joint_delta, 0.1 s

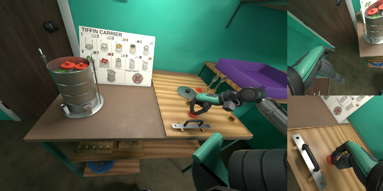R joints 127 147 -102 132 86 -67 -16, 282 -495 35, 0 1 -100, 100 1 0, 2, tips 15 38 124, 24 54 126, 6 58 125, -10 40 62, -21 39 56. L joints 104 72 -52 127 82 -98 51, 458 244 246, 0 0 -100, -100 0 0, 96, tips 15 12 123, 21 -106 124, 4 -106 125, -13 -107 122, -28 -104 102. Torso joints 149. Base. Head -35 29. Camera 184 -52 394, 57 -50 -65, -56 -82 14

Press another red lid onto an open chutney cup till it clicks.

R497467522499498490549498t501512496i499494498m500493497r500500497l500501498 L500500500499500500500500 E501500
